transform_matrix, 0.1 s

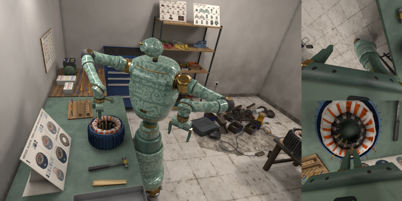R 443 -170 1004, 0 0 -100, 72 70 0, 10. L 339 358 1040, 0 0 -100, 0 -100 0, 110. Base. Camera 1245 585 1772, -78 -38 -49, -49 86 11
right matrix: -0.696 0.718 -0.004 0.443 0.718 0.696 0.002 -0.170 0.005 -0.001 -1.000 1.004; gripper: 0.010
left matrix: 1.000 0.003 -0.005 0.339 0.003 -1.000 -0.005 0.358 -0.005 0.005 -1.000 1.040; gripper: 0.110
base: 0.000 0.000 0.000

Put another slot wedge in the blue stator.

right matrix: -0.697 0.718 0.000 0.443 0.718 0.697 0.001 -0.170 0.001 0.000 -1.000 0.993; gripper: 0.000
left matrix: 1.000 0.003 -0.005 0.338 0.003 -1.000 -0.005 0.358 -0.005 0.005 -1.000 1.040
